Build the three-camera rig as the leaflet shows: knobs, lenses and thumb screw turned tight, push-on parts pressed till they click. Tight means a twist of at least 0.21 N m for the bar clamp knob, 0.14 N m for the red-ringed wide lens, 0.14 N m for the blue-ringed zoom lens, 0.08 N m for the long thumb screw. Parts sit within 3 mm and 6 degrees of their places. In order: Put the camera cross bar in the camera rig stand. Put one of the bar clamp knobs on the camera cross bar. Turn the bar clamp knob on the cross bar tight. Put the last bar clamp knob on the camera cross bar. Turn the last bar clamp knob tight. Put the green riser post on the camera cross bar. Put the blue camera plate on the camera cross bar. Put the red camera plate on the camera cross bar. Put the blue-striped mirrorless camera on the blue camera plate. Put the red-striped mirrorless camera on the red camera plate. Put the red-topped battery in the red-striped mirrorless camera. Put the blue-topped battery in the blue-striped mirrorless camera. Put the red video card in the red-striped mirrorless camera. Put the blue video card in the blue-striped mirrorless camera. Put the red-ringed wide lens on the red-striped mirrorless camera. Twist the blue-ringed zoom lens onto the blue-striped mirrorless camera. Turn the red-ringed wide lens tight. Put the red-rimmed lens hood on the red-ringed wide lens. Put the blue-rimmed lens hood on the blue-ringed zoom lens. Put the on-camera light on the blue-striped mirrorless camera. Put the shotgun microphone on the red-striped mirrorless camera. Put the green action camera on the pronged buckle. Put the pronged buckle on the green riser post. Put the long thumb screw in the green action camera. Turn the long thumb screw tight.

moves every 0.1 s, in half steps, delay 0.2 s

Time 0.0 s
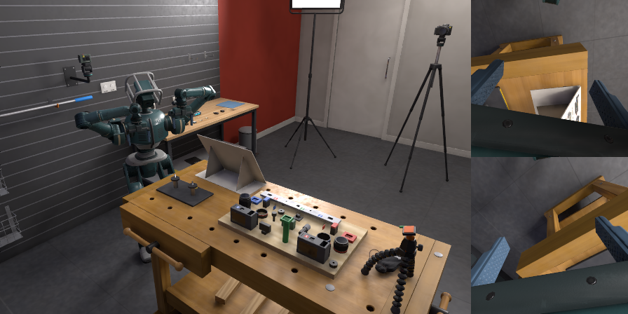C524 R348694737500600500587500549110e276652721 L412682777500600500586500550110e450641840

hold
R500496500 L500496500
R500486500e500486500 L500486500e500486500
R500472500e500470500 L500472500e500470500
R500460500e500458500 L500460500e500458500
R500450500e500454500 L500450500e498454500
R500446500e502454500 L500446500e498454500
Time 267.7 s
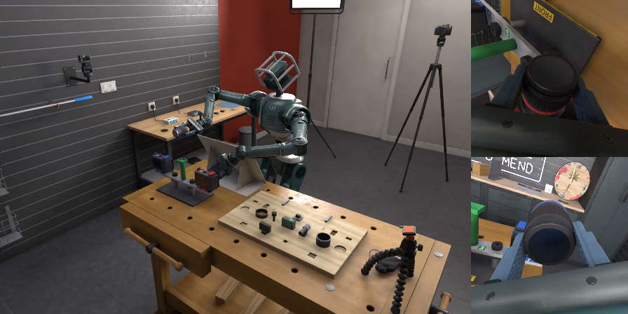C524 R415678737438501422432450554057e458646847 L466713660428568515557570456057e580669657

R500600498
R497594493e496554465
R482572475
R465546454
R449518437
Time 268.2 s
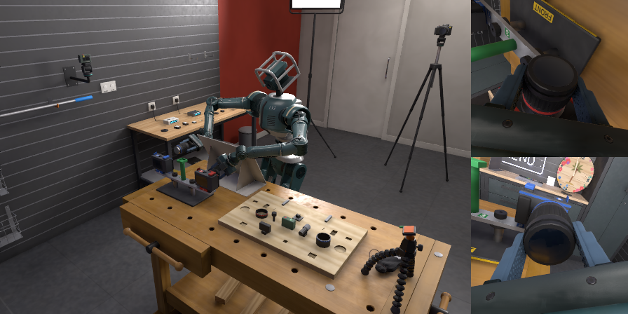C524 R415704737438500422432450554057e456662841 L466713660428568515557570456057e580669657

R444504432
R452496444
R468496460
R486496484
R497496495
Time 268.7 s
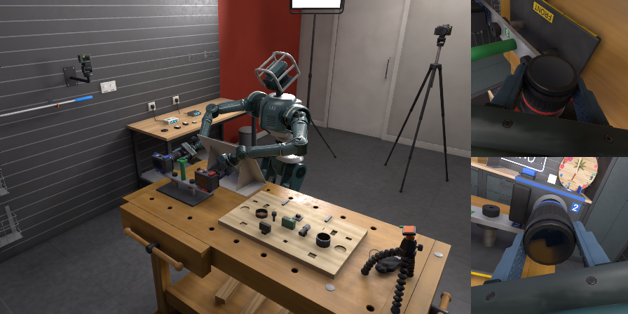C524 R404711722438501421432449553057e457669824 L466713660428568515557570456057e580669657

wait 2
R500498500
hold
R498498500 L500498498
R496498497500500502500 L499498496502502502500
R493498493 L495500493
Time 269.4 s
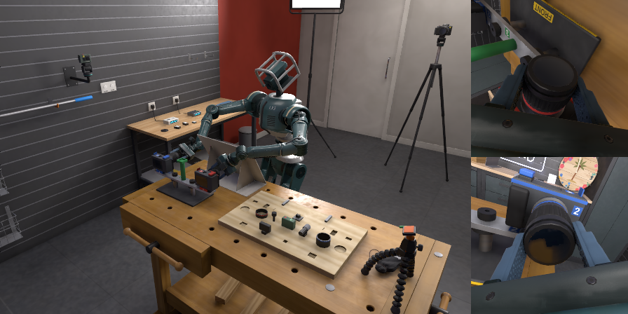C524 R402711719438501422432449553057e457670822 L466713660428568515557570456057e580669657

R492500489 L492500489
R492498487 L491498490
R493498493 L495498493
R499498496 L498498498
hold
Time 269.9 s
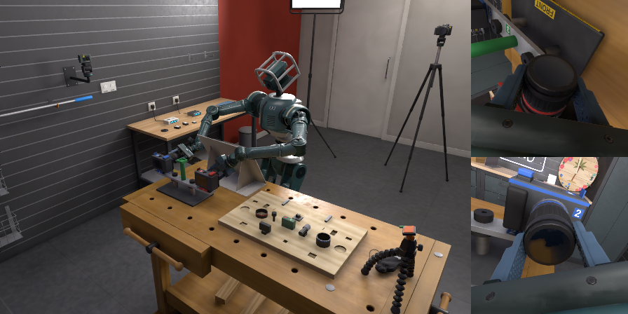C524 R400711717438501421432449553057e458671819 L465713658428567517556571456057e578670657

hold
R499498496491500490507 L498500498493500493507
R499498496482500477500e500504498 L498500498486500484500
R499498496466500460500 L500502498477500470500
R499498496454500446500 L501502496468500460500
R499498496448500437500 L503502496463500455500
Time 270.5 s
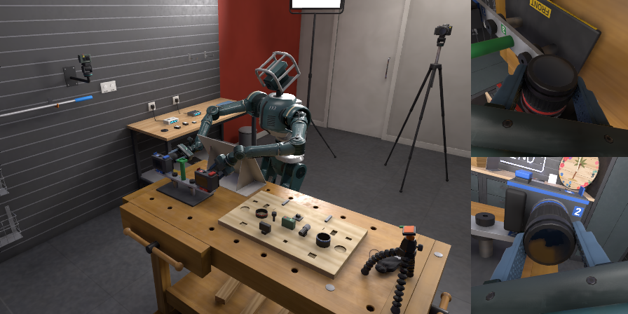C524 R400711717438501421429458556057e458671819 L465713658432572513560565453057e576668658

R498498498448500437500 L503502496461500455500
R499500496446500434500e505524507 L503500496461500453500
R498500498446500434500 L503500496461500453500
R498500498446500434500 L503500496465500456500
R498500498446500434500 L501500496470500463500
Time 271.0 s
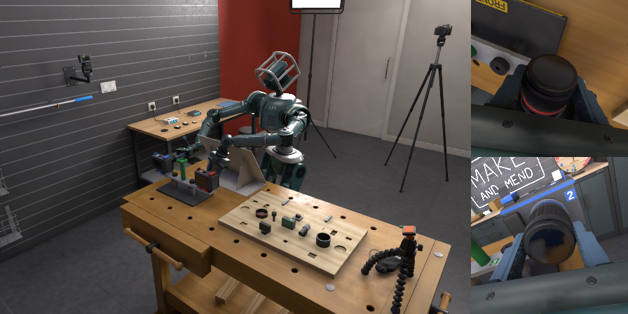C524 R400711717439501421423524560057e459678823 L466714657465593487577521440057e559658662

R499500496448500435500 L500498498480500476500
R499500496449500437500 L500498500490500488500
R498500498459500451500 L498498500
R498500498473500465500
R500500498485500481507
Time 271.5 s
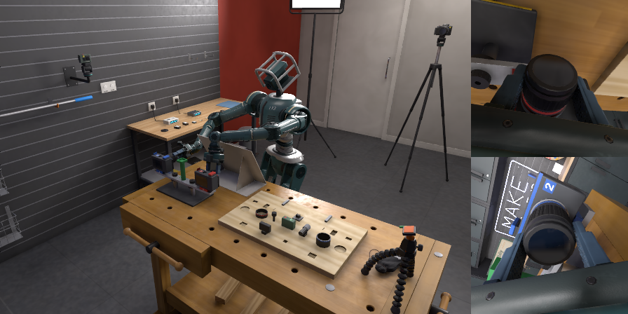C524 R400711717439500421456583534057e461686825 L466714656492594467578485440057e545654671

Re500498498 L498500500498500500511
hold
hold
hold
L502502500502500500500
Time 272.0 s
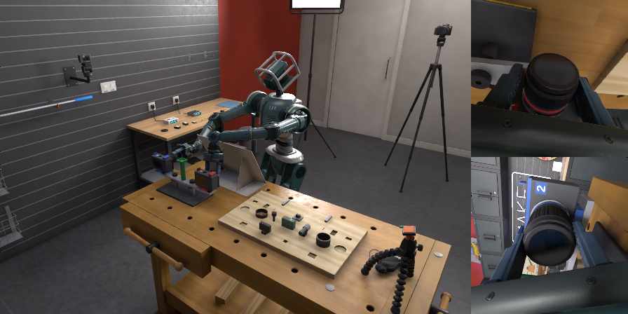C524 R399711717439500421470593523057e462687825 L466713656492594466578484440068e544654671

L500500500507500507500
L498500500514500516500
L498500502523500530500
L497502504534500542500
L498500502537500547500
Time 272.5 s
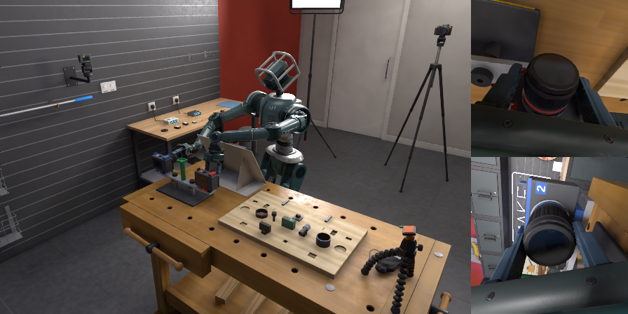C524 R399711717439500421470593523057e462687825 L466714656487594470579491439068e547655669

L496500501539500547500
L495498503539500547500
L495496503539500547500
L497496504535502544500
L498496502530500539500
